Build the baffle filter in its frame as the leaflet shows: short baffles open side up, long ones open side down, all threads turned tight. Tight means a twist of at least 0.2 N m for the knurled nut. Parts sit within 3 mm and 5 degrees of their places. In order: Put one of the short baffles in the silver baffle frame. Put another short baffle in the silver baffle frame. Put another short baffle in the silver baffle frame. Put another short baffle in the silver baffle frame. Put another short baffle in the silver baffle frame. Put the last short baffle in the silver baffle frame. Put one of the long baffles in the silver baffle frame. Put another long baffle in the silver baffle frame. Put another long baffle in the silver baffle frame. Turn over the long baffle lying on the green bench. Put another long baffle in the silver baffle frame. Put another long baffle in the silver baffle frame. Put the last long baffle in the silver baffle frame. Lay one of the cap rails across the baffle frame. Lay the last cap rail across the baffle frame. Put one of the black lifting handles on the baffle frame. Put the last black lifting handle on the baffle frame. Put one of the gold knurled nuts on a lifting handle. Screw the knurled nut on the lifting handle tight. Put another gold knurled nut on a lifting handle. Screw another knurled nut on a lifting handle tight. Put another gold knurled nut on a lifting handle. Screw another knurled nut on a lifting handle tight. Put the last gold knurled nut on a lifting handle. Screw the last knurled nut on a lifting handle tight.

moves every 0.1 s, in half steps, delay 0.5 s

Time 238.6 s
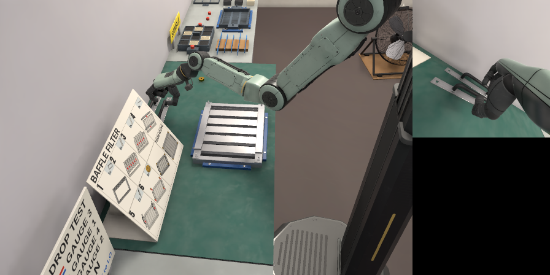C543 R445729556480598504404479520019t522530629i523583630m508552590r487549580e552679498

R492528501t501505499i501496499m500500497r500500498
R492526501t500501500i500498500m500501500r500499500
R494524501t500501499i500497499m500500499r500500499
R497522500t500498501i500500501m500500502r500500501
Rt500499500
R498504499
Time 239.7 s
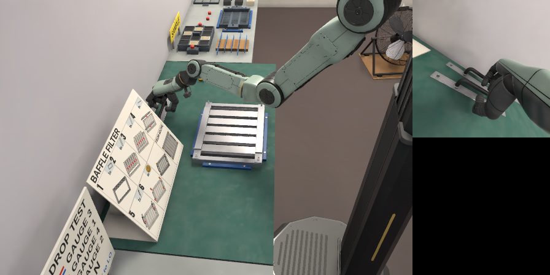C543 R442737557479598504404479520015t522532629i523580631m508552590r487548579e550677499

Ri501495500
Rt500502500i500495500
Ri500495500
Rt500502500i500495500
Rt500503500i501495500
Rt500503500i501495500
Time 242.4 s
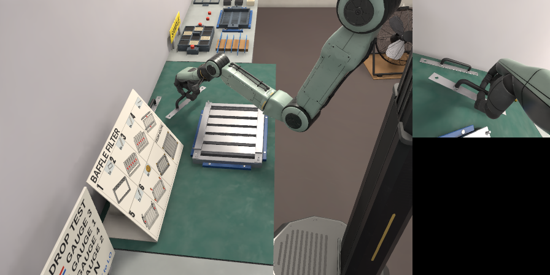C543 R472723560484598514431479570000t522541628i525566631m508553577r487551568e571690481

R589502509500554497500
R572504509500544497500
R550512506501530496500
R529516504501518496500
R513510502
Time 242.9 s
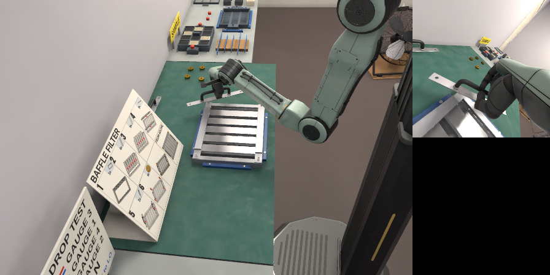C543 R504723563495598521485479597000t522541628i525566631m508554576r487552567e582693472

hold
hold
hold
hold
R499500487500504500500
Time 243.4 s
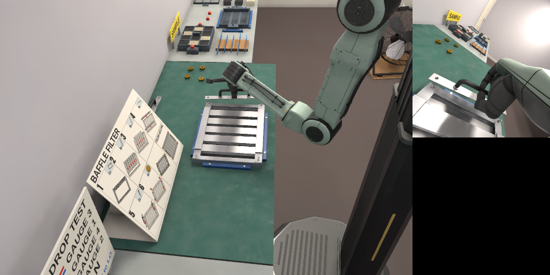C543 R522725565504598521519479596000t522541628i525566631m508554576r487552567e584694471

R496502478502508501500
R495502477502508501500
R497500480502504501500
R498502489t502509496
R500502497
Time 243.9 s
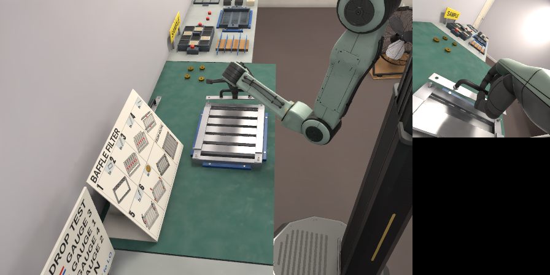C543 R522725565505598521520479596000t522541628i525566631m508554576r487552567e584694471

R500504500499502502500
R500506500
R500506500500500500500
R500504500
R500504500
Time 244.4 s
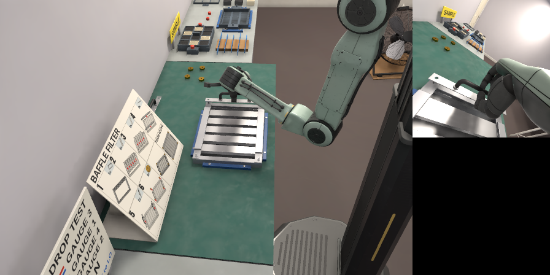C543 R521726560505597522525477594000t522541628i525566631m508554576r487552567e584694469

R500504500
hold
hold
hold
R500498500
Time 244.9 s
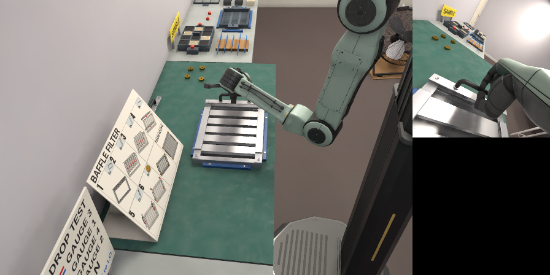C543 R521728560504598522525478594000t522541628i525566631m508554576r487552567e584694469

R500496500
R502496501500498500500
hold
R500498500
hold
R497502500
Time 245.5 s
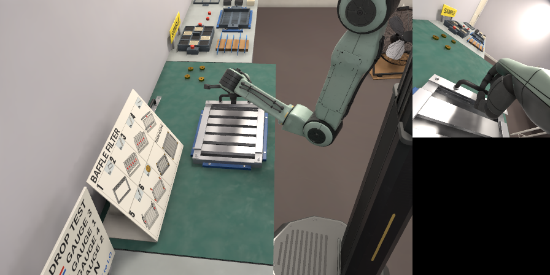C543 R521728560504598522525478594000t522541628i525566631m508554576r487552567e584694469

R500506500
R500506500
R500506500
R500504500
hold
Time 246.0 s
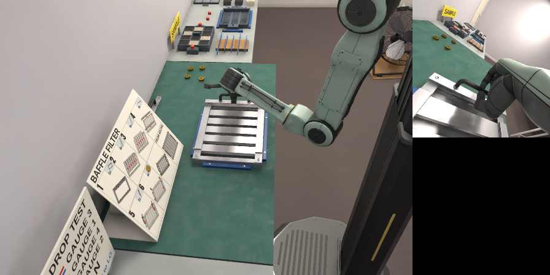C543 R521728560504598522524478594000t522541628i525566631m508554576r487552567e585694469

hold
hold
R500500500
R500502500
R500504500
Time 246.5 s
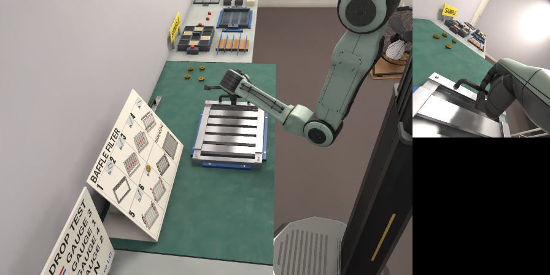C543 R521729560504598522524478594000t522541628i525566631m508554576r487552567e585694469

R500504500
R500504500
hold
hold
R501502498
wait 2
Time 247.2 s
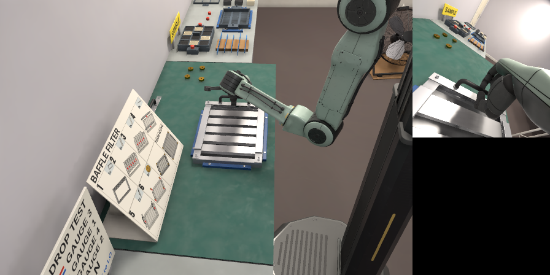C543 R521730560504598522524478594000t522541628i525566631m508554576r487552567e585694469

R500502500t502506498i501494497
Rt501502499i501498499
Rt500499500i500501500
R500502497
Rt500499500
Rt500499500i500501500
R500492500t500497500i499503500
R498482499500498500500t500493501i499509499m500499504r500499504
R494466501500496500500i498511499m500498508r500498506
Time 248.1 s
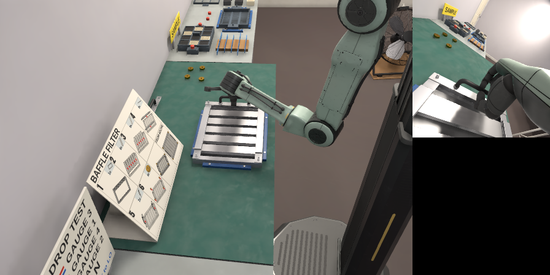C543 R521731560504598522524478594002t522540628i525568631m508554576r487552567e585694469

R483456500503492500500t500497500i499507500m500498509r500499506
R445466498508472499500t500501500i500501501m500500508r500499507
R407486496514452498500t500502500i500499500m500501505r500499506
R390498493516444499500i500499500m500501503r500499505
R387500493516440502500m500500502
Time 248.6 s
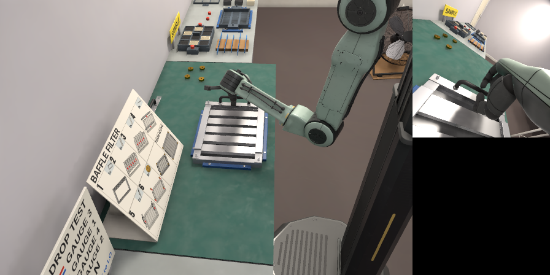C543 R521728560504598522523478595010t522535629i524574630m508553578r487551569e585694469

R386500495518438506500
R387502496516438509500
R389502497515440510500
R394502498514442512500
R412502499512452511500
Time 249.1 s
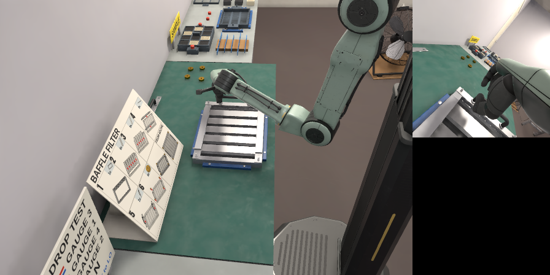C543 R499722559496595532488468594011t522535629i523578631m508552588r487549579e583694470

R433500501507462510500
R441500500505466511500
R444500499506468509500
R451502500504472508500
R458504500503476507500
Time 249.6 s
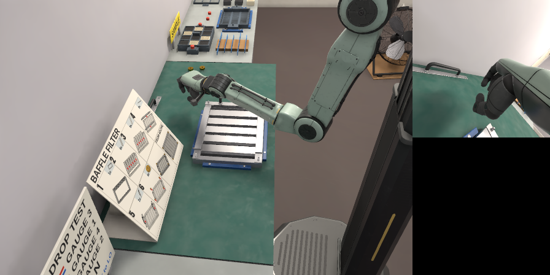C543 R468723559471589536443454568011t522535629i523578631m508552589r487549580e578693473

R462504502503478507500
R462502502503480507500
R462504502503480507500
R463508501503478507500
R464512502501480506500
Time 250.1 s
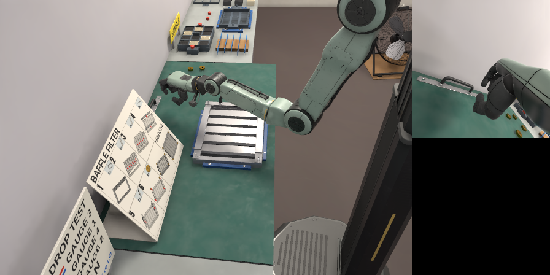C543 R452723558456585530429447547011t522535629i523578631m508552589r487549580e571690480

R464516502501482506500
R467516501501482506500
R477520501501486506500
R484522501500492503500
R493516500500496500500
